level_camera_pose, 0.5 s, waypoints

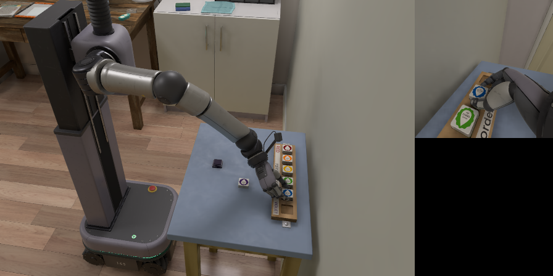R 231 821 717, 72 68 -13, -18 0 -98, 19, tips 13 18 105, 12 62 106, 5 37 61, -8 34 54. Base. Camera 851, -1 64 76, 100 1 0
R558705429572568487482500402019t500500500i500500500m500500500r500500500 B500500500

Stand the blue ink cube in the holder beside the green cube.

R558705429573568487482500402021t500498500i500502500r500501500
